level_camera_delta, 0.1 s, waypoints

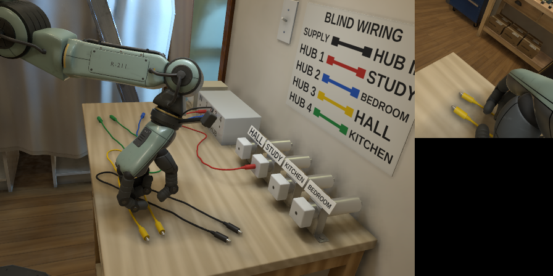R -63 442 581, 23 97 -3, -83 19 -52, 10, tips 22 36 128, 24 77 131, 8 53 89, -14 48 79. Base. Camera 1315, 5 44 90, 99 -11 0

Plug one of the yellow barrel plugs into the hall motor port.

R515514475508500513501i500501500m500500499r500501500 B500500500
